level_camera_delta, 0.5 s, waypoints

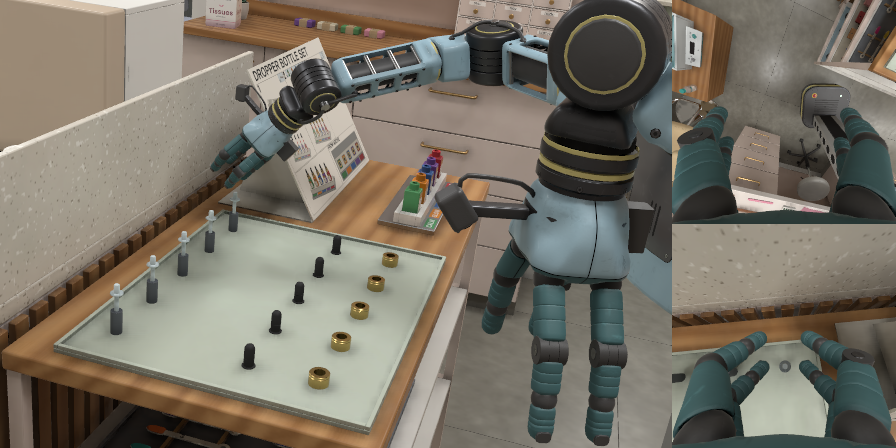R -129 481 1389, -59 77 24, 37 -1 93, 34, tips 19 -25 131, 19 25 131, -19 25 131, -19 -25 132. L 174 297 511, 0 100 0, -6 0 100, 112, tips 19 66 131, 19 -66 131, -19 -66 131, -19 66 131. Base. Camera 1459, 4 38 93, 99 -10 0

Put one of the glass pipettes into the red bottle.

R498506501500500501501t500500500i500500500m500500500r500500500 L501500500 B500500500
